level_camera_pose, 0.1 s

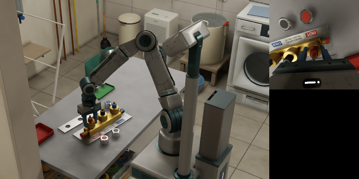R -221 1316 1691, 0 100 0, -82 0 -58, 46. Base. Camera 1387, 0 55 84, 100 0 0
R445829673500600500418500442046 B500500500

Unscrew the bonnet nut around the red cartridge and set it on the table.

R445829673501600500415501448056
